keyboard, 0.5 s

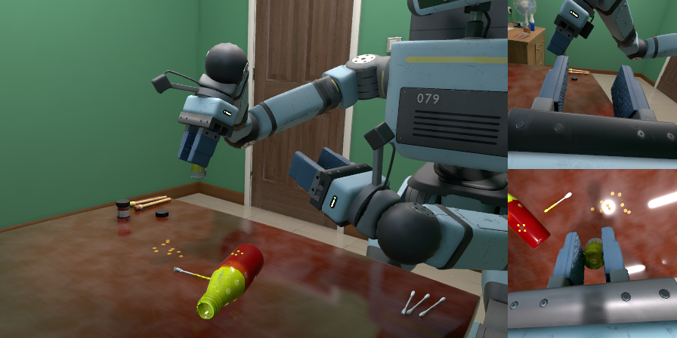R -101 150 746, -30 91 -27, -67 0 74, 23. L 91 134 632, -61 -34 71, 76 0 65, 50. Camera 326, 1 22 98, 100 -3 0

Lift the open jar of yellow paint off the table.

R> d88 r35 s35 q3 x4 L> a18 r2 w22 x3
